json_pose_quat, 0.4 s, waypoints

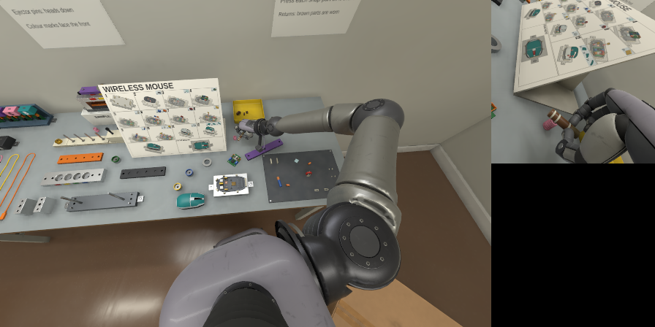R 543 -160 51, 21 16 -96, 77 58 27, 0, tips 15 30 90, 15 48 92, 6 38 52, -8 36 47. Base. Head -20 64. Camera 110 -23 685, 42 -15 -90, -34 -94 0
{"arm": {"position": [0.543, -0.160, 0.051], "rotation": [0.059, 0.441, 0.887, 0.122], "gripper": 0.000, "thumb": [0.015, 0.030, 0.090], "index": [0.015, 0.048, 0.092], "middle": [0.006, 0.038, 0.052], "ring": [-0.008, 0.036, 0.047]}, "base": [0.000, 0.000, 0.000], "head": [-0.345, 1.109]}

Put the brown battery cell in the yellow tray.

{"arm": {"position": [0.636, -0.233, 0.053], "rotation": [0.081, 0.588, 0.797, 0.111], "thumb": [0.016, 0.040, 0.085], "index": [0.017, 0.038, 0.086], "ring": [-0.008, 0.035, 0.048]}}
